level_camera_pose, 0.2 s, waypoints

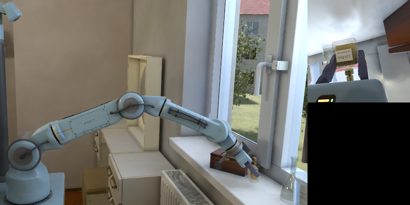R 379 416 1098, 71 71 -1, 1 0 100, 49. Base. Camera 1396, 1 16 99, 100 -3 0
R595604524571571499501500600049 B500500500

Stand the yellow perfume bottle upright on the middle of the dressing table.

R586602523570571499501500600038
